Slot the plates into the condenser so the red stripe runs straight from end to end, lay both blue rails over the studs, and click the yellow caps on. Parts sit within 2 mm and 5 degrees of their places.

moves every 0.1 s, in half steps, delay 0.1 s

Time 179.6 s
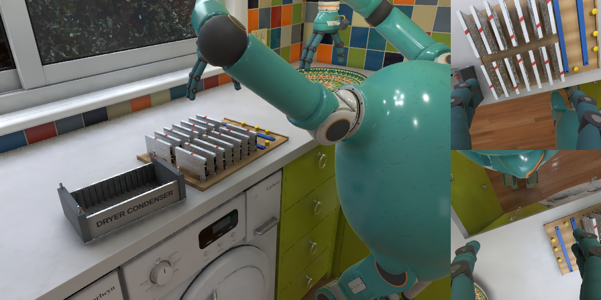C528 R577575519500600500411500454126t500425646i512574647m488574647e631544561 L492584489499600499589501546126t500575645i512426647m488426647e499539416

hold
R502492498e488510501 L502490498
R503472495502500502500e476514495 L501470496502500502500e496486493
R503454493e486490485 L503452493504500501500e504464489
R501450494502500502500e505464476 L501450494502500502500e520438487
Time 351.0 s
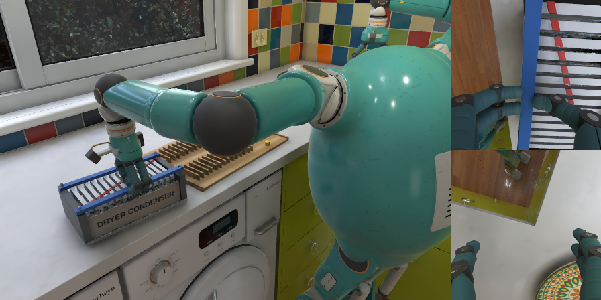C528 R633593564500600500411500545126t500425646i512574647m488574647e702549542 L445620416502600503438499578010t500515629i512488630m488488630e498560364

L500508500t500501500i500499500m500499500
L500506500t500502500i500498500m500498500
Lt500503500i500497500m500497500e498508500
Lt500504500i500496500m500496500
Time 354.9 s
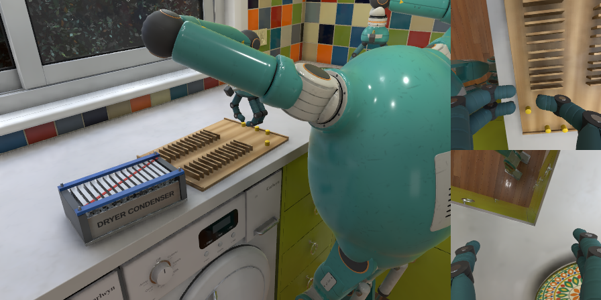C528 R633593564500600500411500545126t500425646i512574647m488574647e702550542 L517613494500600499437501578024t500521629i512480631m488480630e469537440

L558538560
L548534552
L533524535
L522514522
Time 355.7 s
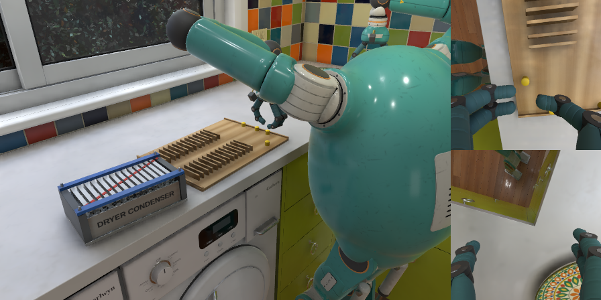C528 R633593564500600500411500545126t500425646i512574647m488574647e702549542 L532622510500600500437500578024t500521629i512480631m488480630e477540467

L500502498
L500516500
L500532500e500510510
L500546500e502518516
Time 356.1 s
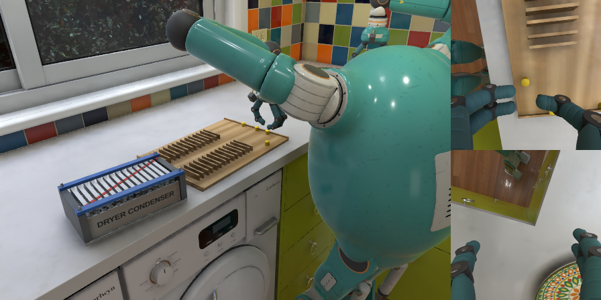C528 R633592564500600500411500545126t500425646i512574647m488574647e702549542 L532624510500600500437500578024t500521629i512480631m488480630e477541467

L500552500e500526516
L502552500e498528517
L500542500e499524513
L500530498e498516509
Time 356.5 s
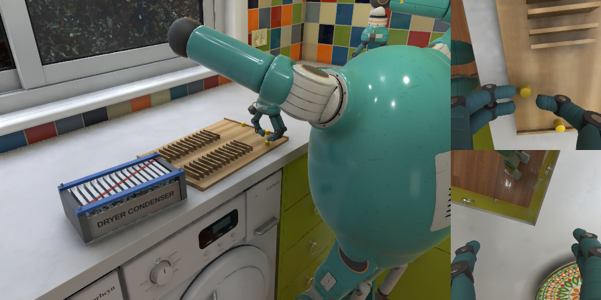C528 R633592564500600500411500545126t500425646i512574647m488574647e702549542 L532634510500600500437500578024t500521629i512480631m488480630e477546471

L500516500
hold
hold
L500500500t500497500i500505499m500504500
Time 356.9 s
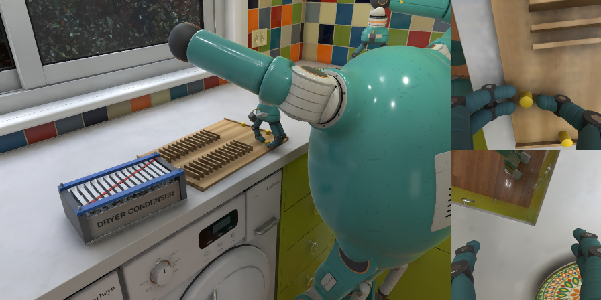C528 R633593564500600500411500545126t500425646i512574647m488574647e702549542 L532639510500600500437500578024t500521629i512480631m488480630e477548473

Lt500496500m500505500
Lt500496500i500505500
Lt500497500i500505500m500505500
Lt500497500i500505500m500505500
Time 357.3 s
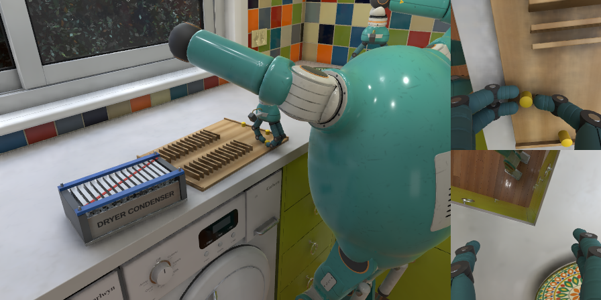C528 R633593564500600500411500545126t500425646i512574647m488574647e702549542 L532639510500600500437500578017t500518629i512484630m488484630e477548473

Lt500497500i500505500m500505500
Lt500497500i500505500m500505500
Lt500499500i500505500m500502500
Lt500501500i500505500m500499500
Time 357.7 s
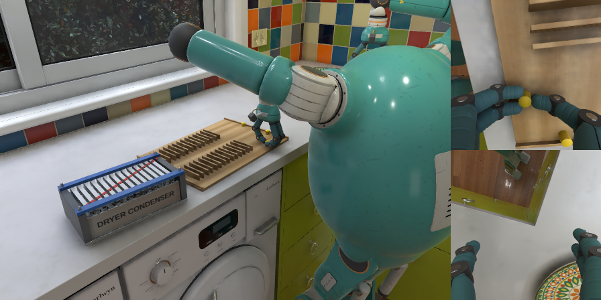C528 R633593564500600500411500545126t500425646i512574647m488574647e702549542 L532639510500600500437500578009t500515630i512490631m488489631e477548473

Lt500499499i500501499m500502499
Lt500496497i500501498m500504498
hold
Lt500495498i500502499
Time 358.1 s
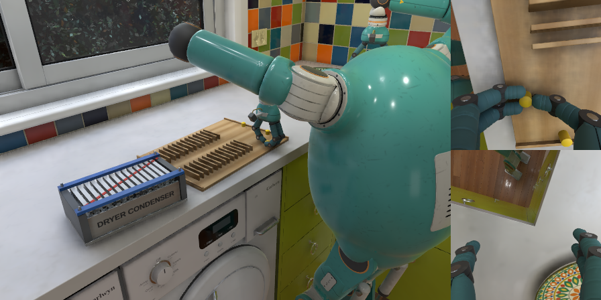C528 R633593564500600500411500545126t500425646i512574647m488574647e702549542 L532639510500600500437500578008t500515629i512491630m488489631e477548472

Li500503499
Lm500504498
hold
hold
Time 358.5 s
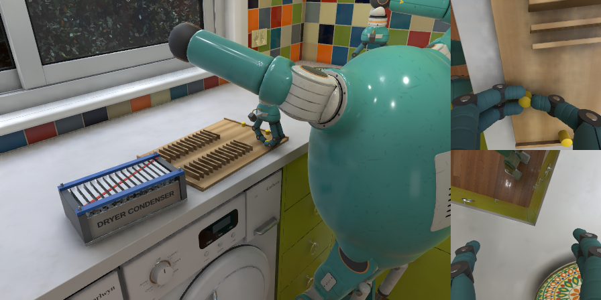C528 R633593564500600500411500545126t500425646i512574647m488574647e702549542 L532639510500600500437500578006t500514629i512491630m488489631e477548472

L500488500
L500474500
L500452500
L498432499
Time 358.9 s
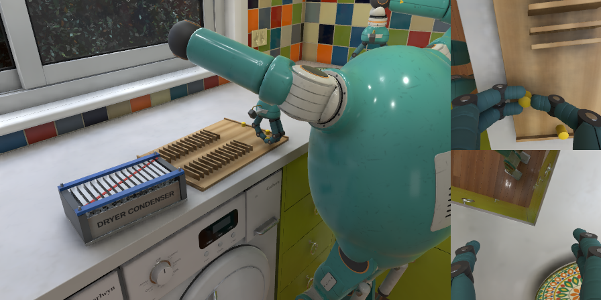C528 R633593564500600500411500545126t500425646i512574647m488574647e702549542 L532635509500600500437500578006t500514629i512491630m488489631e477547472

L487414489
L475408475
L456426455e476464409
L436450437t500496498i500504498m500505497e471482390
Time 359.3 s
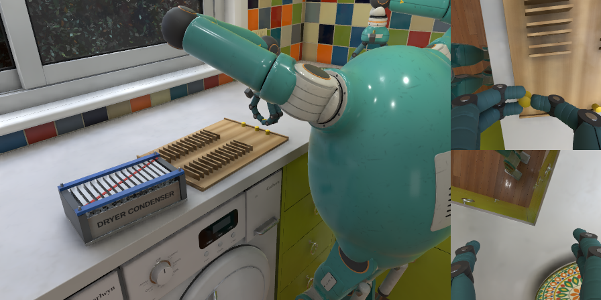C528 R633593564500600500411500545126t500425646i512574647m488574647e702549542 L529617506500600500437500578006t500514629i512491630m488489631e475538462

L425474426t500495498m500506497e468502376
L422492422e473514371
L422502422
L422500422t500497499i500503498m500505497
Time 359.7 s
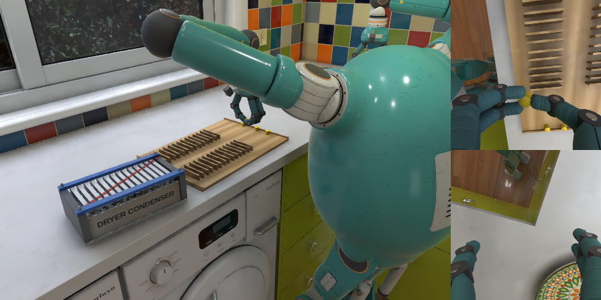C528 R633593564500600500411500545126t500425646i512574647m488574647e702549542 L512612490500600500438500578006t500514629i512492630m488489631e469538435

L422500422
L419500421
L419500421
L422500422
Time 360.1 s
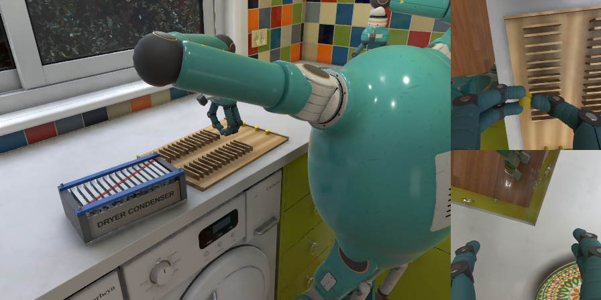C528 R633593564500600500411500545126t500425646i512574647m488574647e702549542 L495612472500600500437500578006t500514629i512492630m488489631e470544406

L420500423
L420500423t500496498e548532410
L422500422e548532425
L422500422m500506497e549526437
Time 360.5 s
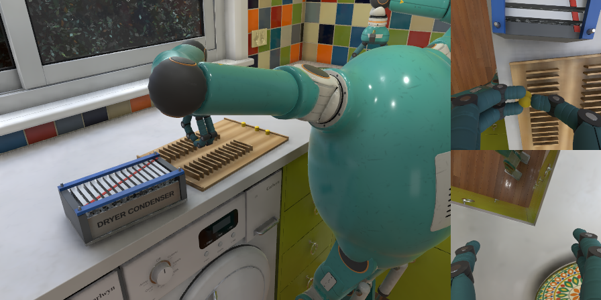C528 R633593564500600500411500545126t500425646i512574647m488574647e702549542 L478612455501600501437500578006t500514629i512492630m488489631e480551383

L422500422t500495498i500504498m500506496e545520448
L422498422t500497499i500503499m500505497e539516458
L422498422t500496499e533512467
L422500422t500497499e525508477
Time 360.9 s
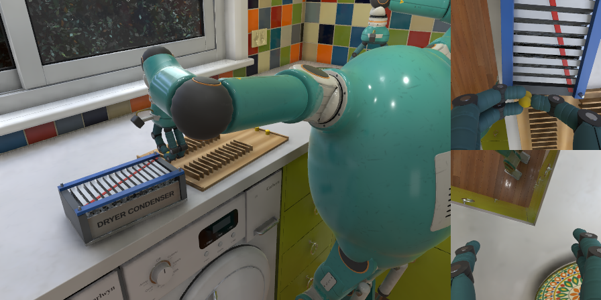C528 R633592564500600500411500545126t500425646i512574647m488574647e702549542 L461612438500600501437500578006t500514629i512492630m488490631e490556371

L422502424t500496499i500503498e517506486
L420500423t500495498i500504498m500506497e512504489
L422500422i500504497m500507496e505502497
L422500422e499500502
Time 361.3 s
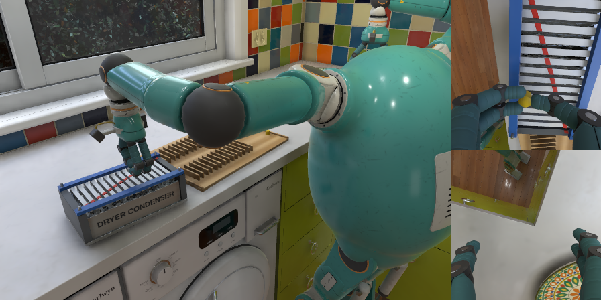C528 R633592564500600500411500545126t500425646i512574647m488574647e702549542 L444612421501600501437500578006t500514629i512492630m488489631e494558367

L422500424e491498506
L425500426e484494512
L435506435e485496514
L449510451e483498514
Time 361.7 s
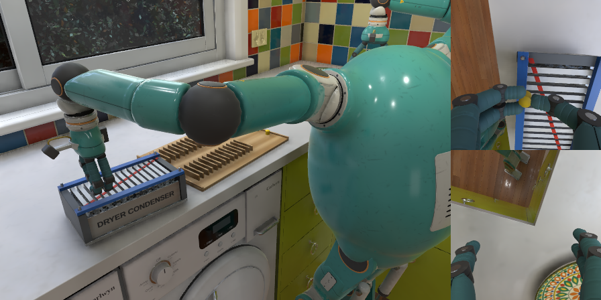C528 R633593564500600500411500545126t500425646i512574647m488574647e702549541 L428612404501600501437500578006t500514629i512492630m488490631e493557368

L465508467e490498509
L479504480t500496498i500503498m500506496e491498506
L489504490498500500500t500497499i500502499m500505497
hold
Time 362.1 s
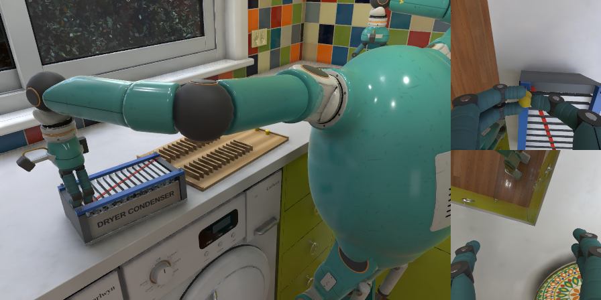C528 R633593564500600500411500545126t500425646i512574647m488574647e702549542 L421614398500600501437500578006t500514629i512492630m488490631e490557370

hold
hold
L502504500493500496500
L502510500489500488500
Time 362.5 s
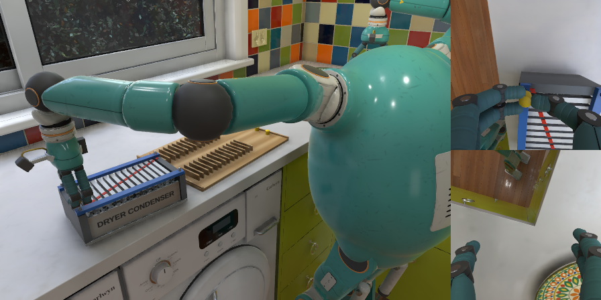C528 R633593564500600500411500545126t500425646i512574647m488574647e702549542 L421614397500600500437500578006t500514629i512492630m488490631e490557371

L502510501491500490500
L500508502
L502508500
L500508500
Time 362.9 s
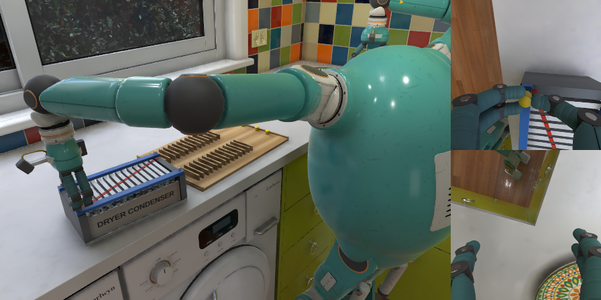C528 R633593564500600500411500545126t500425646i512574647m488574647e702549542 L421616397506600495438508578006t500514629i512492630m488490631e487555374

L500508500
L500508500
hold
hold
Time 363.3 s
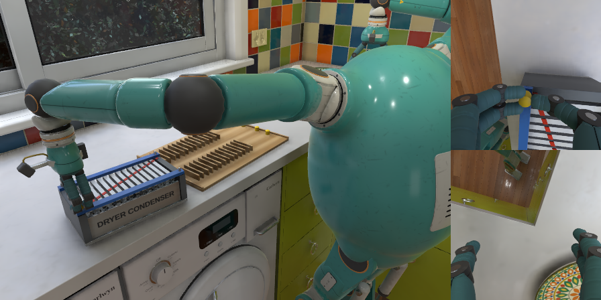C528 R633593564500600500411500545126t500425646i512574647m488574647e702549542 L421618397506600495438508578006t500514630i512491630m488490630e487555374

L500500500
hold
Lt500496498i500504498m500505497
L500504500t500493496i500506497m500508495
L500508500t500492496
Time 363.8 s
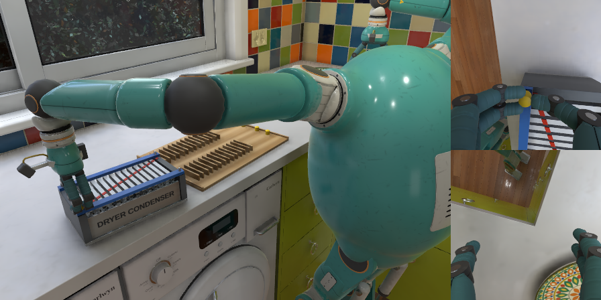C528 R633593564500600500411500545126t500425646i512574647m488574647e702549542 L421618397506600495438508578006t500514629i512492630m488490630e487555374

L500510500i500507497m500509495
L500512500t500491496i500508496
L500514500t500490495i500509495m500510495
L500518500t500489495i500510495m500510495
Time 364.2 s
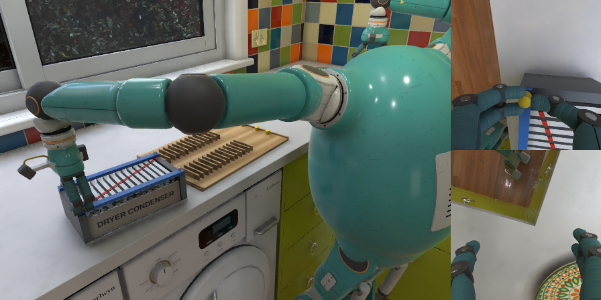C528 R633593564500600500411500545126t500425646i512574647m488574647e702549542 L421619397506600495438508578005t500513629i512491630m488491629e487555374

L500520500t500488494
L500522498
Lt500488493i500511494m500509497
hold
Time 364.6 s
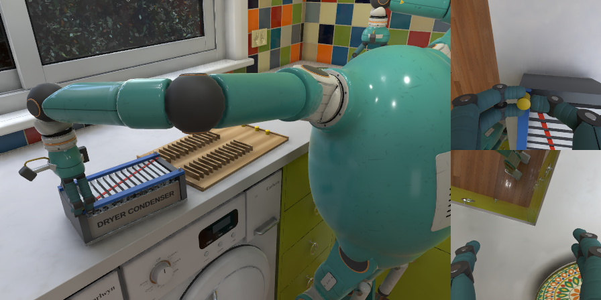C528 R633593564500600500411500545126t500425646i512574647m488574647e702549542 L421620398505600495438507578003t500512627i512492630m488492628e487555374

hold
L501520498t500488494i500511494m500510496
L501524498i500512494
L501526496500500498500t500488494
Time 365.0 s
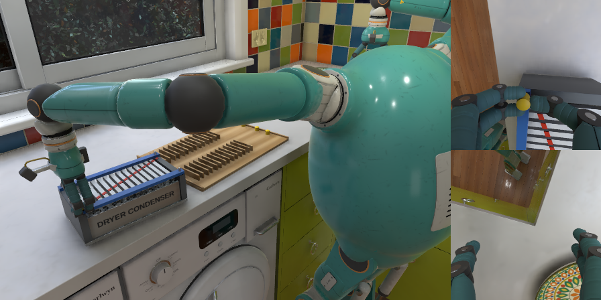C528 R633593564500600500411500545126t500425646i512574647m488574647e702549542 L421620398505600495438507578002t500512626i512491629m488492628e487555374

L501528496
L501528496
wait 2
L501514496
L501502496e501506498
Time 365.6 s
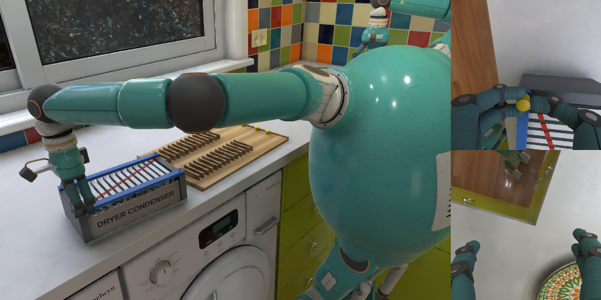C528 R634593564500600500411500545126t500425646i512574647m488574647e702549542 L421620398505600496438506578003t500512626i512492628m488492627e487555374

L501496498
L501494498
hold
Lt500488493i500510495m500508495
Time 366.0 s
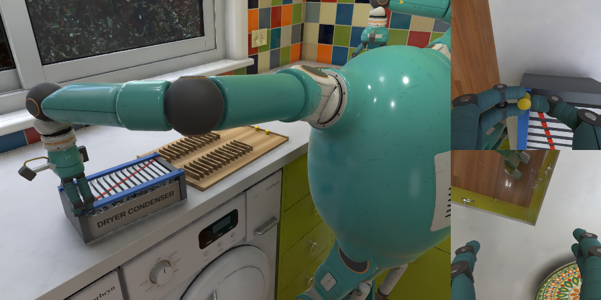C528 R633592564500600500411500545126t500425646i512574647m488574647e702549542 L421619398506600495438507578002t500512628i512492629m488493629e487556374

Lt500487492i500511494m500509494
hold
hold
L501498498
hold
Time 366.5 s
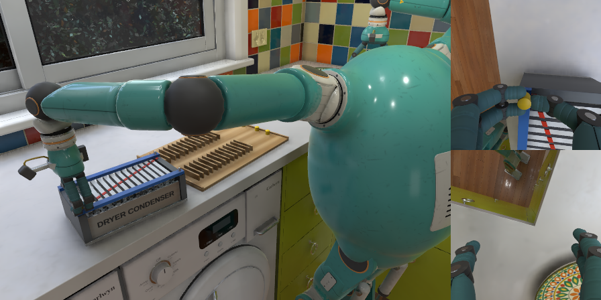C528 R633592564500600500411500545126t500425646i512574647m488574647e702549542 L421619398506600495438508578002t500512628i512492630m488493629e487556374

hold
hold
L500498498t500486492i500512494m500510495
hold
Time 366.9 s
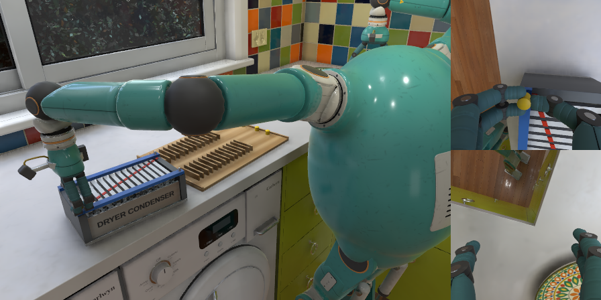C528 R633592564500600500411500545126t500425646i512574647m488574647e702549542 L421619398506600495438508578002t500512628i512492630m488494629e487556374

Lm500510494
L500498498i500513493
hold
hold
L500506498t500488492i500512493m500509494
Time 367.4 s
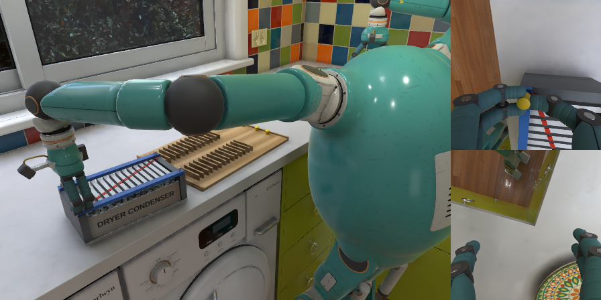C528 R633592564500600500411500545126t500425646i512574647m488574647e702549542 L421618398506600495438508578001t500511628i512492630m488494630e487556374

L500510498t500491495i500509495m500506496
Lt500497499i500503499m500502499
Lt500501500i500499500m500499500
Lt500502500i500498500m500498500
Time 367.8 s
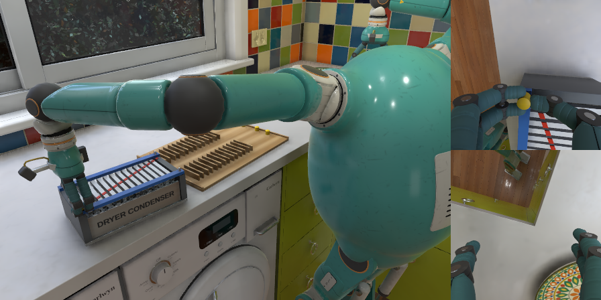C528 R633593564500600500411500545126t500425646i512574647m488574647e702549542 L421620398506600495438508578002t500512628i512492631m488493630e487556374

Lt500503500i500497500m500497500
L500502500t500503500i500496500m500496500
Lt500508501i500490500m500489501
Li500490500m500488501
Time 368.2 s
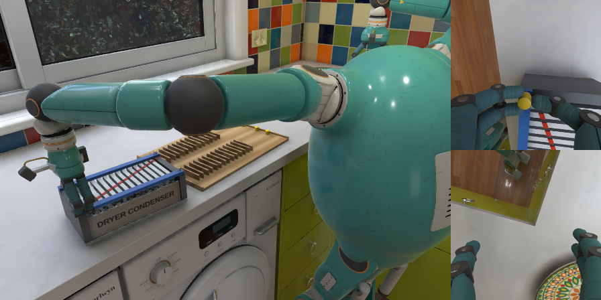C528 R633593564500600500411500545126t500425646i512574647m488574647e702549542 L421620397506600495438508578009t500515628i512489631m488490630e487556374

Lt500502501i500491500m500492501
Li500498500m500498500
Li500501500m500501500
hold
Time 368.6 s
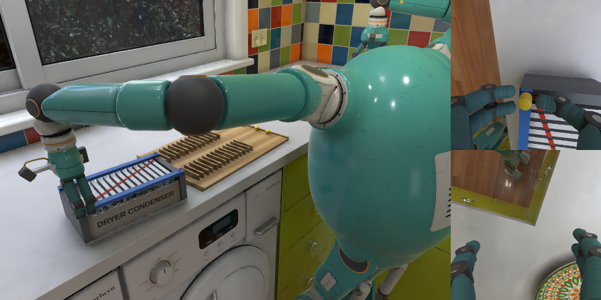C528 R633593564500600500411500545126t500425646i512574647m488574647e702549542 L421620397506600495438508578023t500520630i512479631m488480631e487556374

L500500500
Li500501500
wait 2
L500496500503500503500
L500494500506500507500
L502492500506500509500
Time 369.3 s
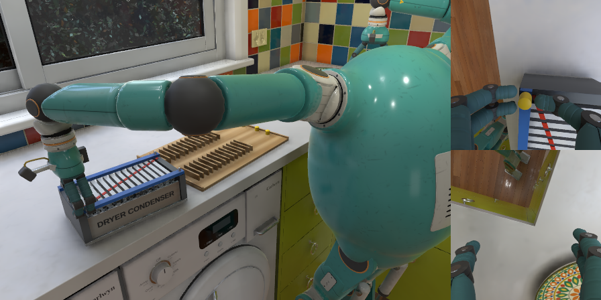C528 R633593564500600500411500545126t500425646i512574647m488574647e702549542 L421619397505600496438506578021t500519630i512481631m488481631e487556373

L502492500506500507500
hold
L498500500502500501500
Lt500496500i500504500m500504500
